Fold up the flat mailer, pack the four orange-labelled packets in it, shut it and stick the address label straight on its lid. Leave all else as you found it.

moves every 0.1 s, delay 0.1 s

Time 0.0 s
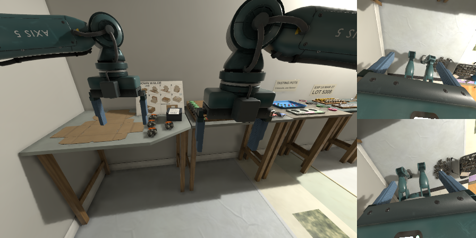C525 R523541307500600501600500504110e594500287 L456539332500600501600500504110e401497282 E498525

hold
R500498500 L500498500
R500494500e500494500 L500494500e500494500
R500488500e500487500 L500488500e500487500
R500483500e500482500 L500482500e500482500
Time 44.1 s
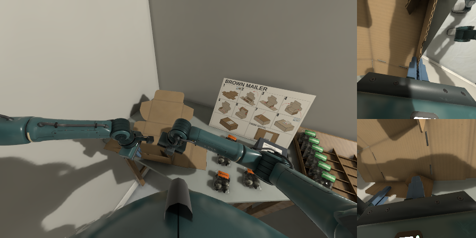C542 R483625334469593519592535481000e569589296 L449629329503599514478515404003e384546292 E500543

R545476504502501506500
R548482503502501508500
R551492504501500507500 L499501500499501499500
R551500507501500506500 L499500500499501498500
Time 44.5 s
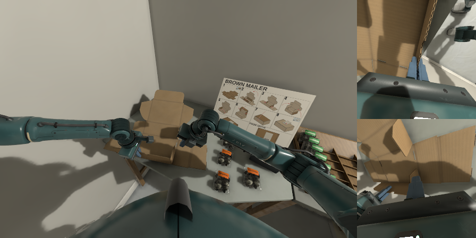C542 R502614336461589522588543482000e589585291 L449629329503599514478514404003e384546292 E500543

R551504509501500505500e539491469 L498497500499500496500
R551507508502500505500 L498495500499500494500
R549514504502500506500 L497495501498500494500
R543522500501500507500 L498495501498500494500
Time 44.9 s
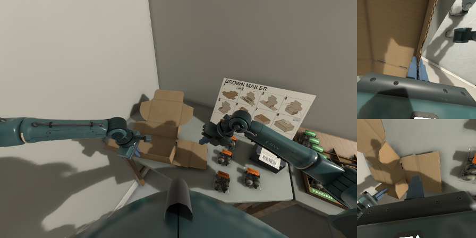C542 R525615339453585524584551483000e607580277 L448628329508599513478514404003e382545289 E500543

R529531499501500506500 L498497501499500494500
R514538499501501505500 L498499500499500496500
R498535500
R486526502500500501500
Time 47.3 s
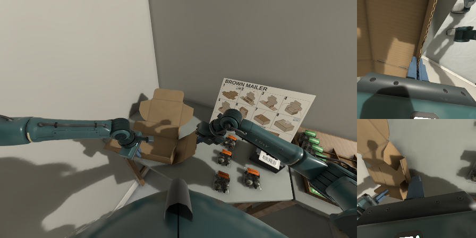C542 R517616341457587523587547483000e599583283 L449629329504599513478514403003e384546292 E500543

R499500501
hold
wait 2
R514490500
R528479499
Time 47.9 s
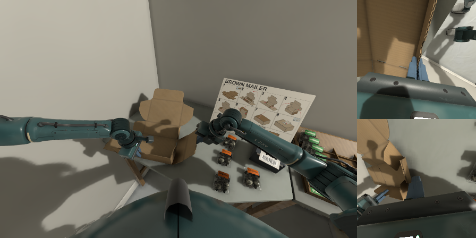C542 R517616341457587523587547483000e599583284 L449629329504599513478514403003e384546292 E500543

R534476499
R535479498498501500500 L502502500500500501500
R536482498495508501500 L514502499502498500500
R537484499492516501500 L527501499503496500500
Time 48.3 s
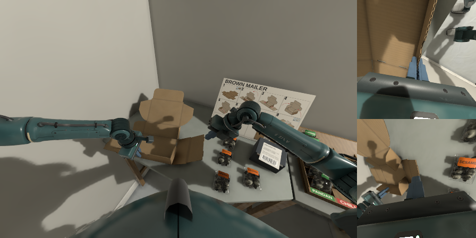C542 R531606340457588523586547482000e609576279 L449629329504599514478514403003e384546292 E500543

R538486498489522501500 L537500498504494500500
R538487498487525502500 L541500498505494499500e529506522
R539489498487524502500 L541500498506494499500
R537491498489522501500 L541500499507493499500
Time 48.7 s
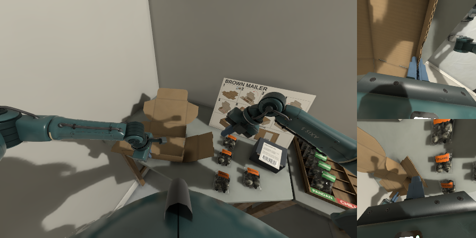C542 R547600339462590522575544450000e617569273 L463629328503598520487520403003e394549300 E500543

R527494498492515501500 L541500499508493500500
R514497499496508501500 L541501498509494500500
R506499500498503500500 L541502498509494500500
L538502498509494500500
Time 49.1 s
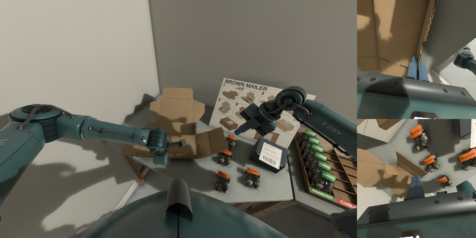C542 R559597339465592519559538429000e621564269 L482629328501595532497532405003e410554308 E500543

L524501499506497500500
hold
hold
hold
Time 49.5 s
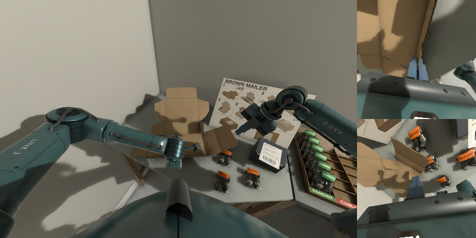C542 R559596339465592519559537428000e621564269 L492630328499591541503541409003e421558311 E500543

R500501500500500500540 L500489494500500500532
R500501500500500500540 L500477488e500487503
R500500500500500500540 L500463483
R500500500500500500540 L498456482499498500500
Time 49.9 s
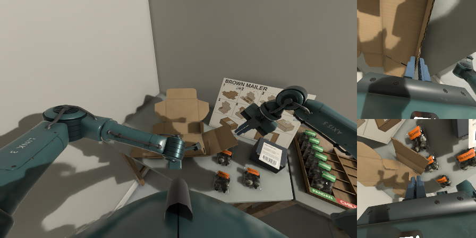C542 R559597339465592519559537428007e621564269 L492625325500591541502541409015e420556311 E500543

R500500500500500500540 L488464491497491494500
R496500498500502501535 L477478503494482488500
R479502486497512504500 L466487510492476484500
R461505474495523508500 L458490514492474482500
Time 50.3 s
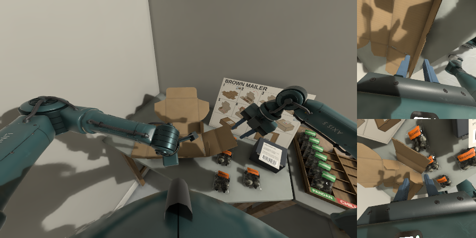C542 R558597338465592519558537428043e621564269 L487610321502593537519536409035e412550309 E500543

R451509471495527510500 L452491518492474482500e440498462
R449515474495526511500 L450493522492474482500e446495458
R451523481497522510500 L456495525492473482500
R455530488499517509500 L465498528492474481500
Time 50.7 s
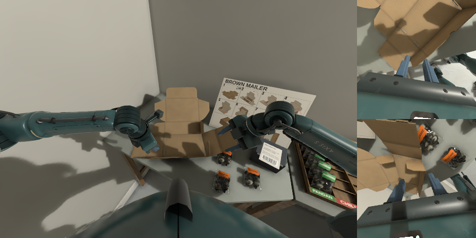C542 R539601327461588526523537410060e619570268 L467606329515595529560514421035e386549294 E500543

R464535497502509506500 L476501531492475479500
R476535504504503502500 L484504534492476477500
R488522505 L488507537492478476500
R496507502 L489511541492478475500
